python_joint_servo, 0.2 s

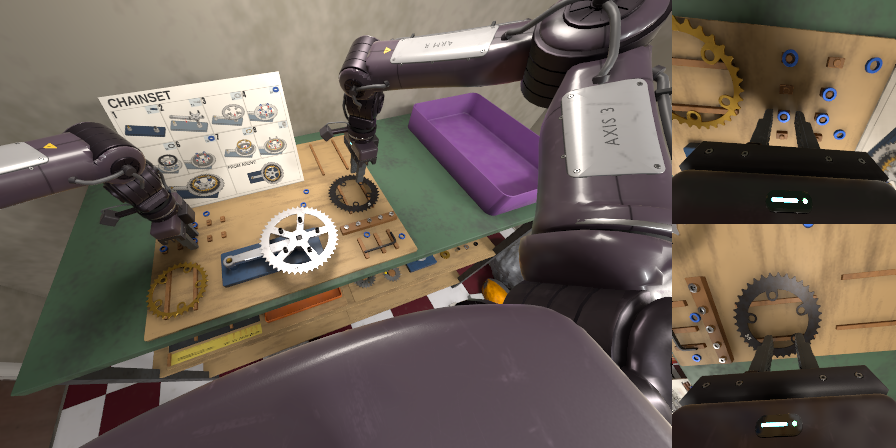R joints 117 33 -128 83 -70 25 47, 563 -242 934, 0 0 -100, 100 -1 0, 30. L joints 110 37 -125 91 -67 16 51, 530 232 879, 0 0 -100, 100 0 0, 30. Torso joints 688. Base. Camera 124 -24 1387, 53 -19 -83, -33 -94 0
right.servo_j([2.038, 0.574, -2.241, 1.445, -1.215, 0.432, 0.824])
right.gripper.move(0.030)
left.servo_j([1.925, 0.653, -2.189, 1.581, -1.169, 0.274, 0.893])
left.gripper.move(0.030)
torso.move(0.688)
base.move(0.000, 0.000, 0.000)

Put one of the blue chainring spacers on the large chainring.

left.gripper.move(0.000)
